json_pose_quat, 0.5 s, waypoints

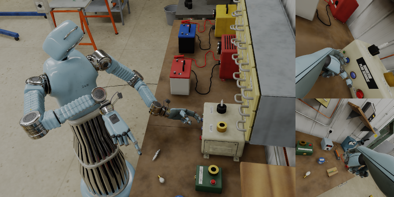R 554 32 347, 0 0 -100, 100 0 0, 0, tips 35 120 85, 32 168 126, 6 62 75, -10 59 65, -21 57 60. L 458 511 77, 98 6 -17, 14 -89 44, 80, tips 16 -41 127, 26 -138 127, 6 -137 127, -9 -64 71, -20 -61 62. Camera 1280 -236 1283, -65 36 -67, 56 82 -10
{"right": {"position": [0.554, 0.032, 0.347], "rotation": [0.001, -0.707, -0.707, 0.000], "gripper": 0.000, "thumb": [0.035, 0.120, 0.085], "index": [0.032, 0.168, 0.126], "middle": [0.006, 0.062, 0.075], "ring": [-0.010, 0.059, 0.065], "little": [-0.021, 0.057, 0.060]}, "left": {"position": [0.458, 0.511, 0.077], "rotation": [0.129, 0.738, 0.202, 0.631], "gripper": 0.080, "thumb": [0.016, -0.041, 0.127], "index": [0.026, -0.138, 0.127], "middle": [0.006, -0.137, 0.127], "ring": [-0.009, -0.064, 0.071], "little": [-0.020, -0.061, 0.062]}}

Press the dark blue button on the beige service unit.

{"right": {"position": [0.535, 0.074, 0.347], "rotation": [0.035, -0.662, -0.748, -0.031], "thumb": [0.035, 0.119, 0.086], "index": [0.032, 0.167, 0.127], "middle": [0.006, 0.062, 0.069], "ring": [-0.010, 0.059, 0.063], "little": [-0.020, 0.057, 0.057]}, "left": {"position": [0.438, 0.492, 0.081], "rotation": [0.148, 0.776, 0.117, 0.601], "gripper": 0.044, "thumb": [0.016, -0.061, 0.127], "index": [0.026, -0.119, 0.127], "middle": [0.006, -0.117, 0.127], "ring": [-0.009, -0.064, 0.070], "little": [-0.020, -0.060, 0.062]}}
